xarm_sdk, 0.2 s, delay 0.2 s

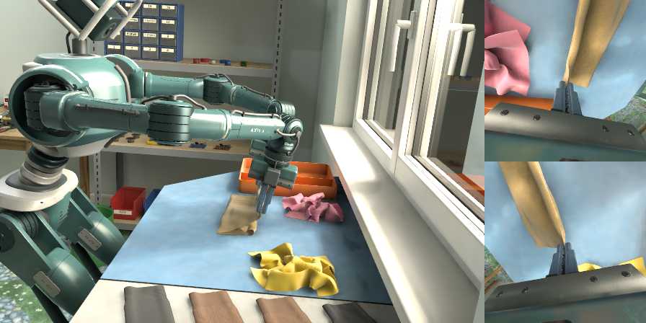R 534 -136 813, -20 1 -98, 98 -5 -20, 2. L 522 73 813, -21 0 -98, -98 -4 20, 2. Base. Camera 541 -1229 1242, -6 96 -28, 100 7 6
right.set_servo_cartesian([533.7, -136.2, 813.3, -168.4, -0.2, 87.1])
right.set_gripper_position(18)
left.set_servo_cartesian([522.0, 72.6, 812.8, 168.2, 0.4, -88.0])
left.set_gripper_position(18)
base.move(0.0, 0.0, 0.0)

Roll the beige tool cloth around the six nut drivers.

right.set_servo_cartesian([543.8, -137.4, 796.7, -168.4, -0.2, 87.1])
right.set_gripper_position(17)
left.set_servo_cartesian([532.2, 71.8, 795.3, 168.1, 0.4, -88.0])
left.set_gripper_position(15)
base.move(-0.2, 0.1, 0.0)
